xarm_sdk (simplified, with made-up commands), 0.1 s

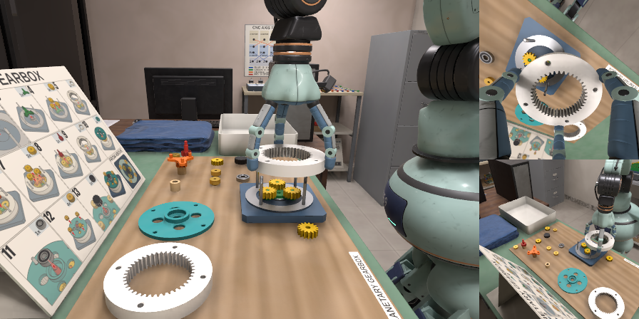R 302 206 129, -1 1 -100, -26 96 1, 126, tips 0 -71 148, 61 35 149, -62 36 148. Base. Camera 286 726 288, 18 -93 -31, -98 -19 1
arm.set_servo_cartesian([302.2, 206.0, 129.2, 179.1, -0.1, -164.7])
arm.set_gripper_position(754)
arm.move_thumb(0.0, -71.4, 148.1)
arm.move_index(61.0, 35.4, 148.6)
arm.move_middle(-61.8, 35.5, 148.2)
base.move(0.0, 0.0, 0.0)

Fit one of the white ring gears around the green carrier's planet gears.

arm.set_servo_cartesian([310.3, 167.7, 122.8, 179.9, -0.3, -166.3])
arm.set_gripper_position(666)
arm.move_thumb(0.0, -56.3, 150.0)
arm.move_index(39.7, 23.0, 150.5)
arm.move_middle(-39.9, 23.1, 150.8)
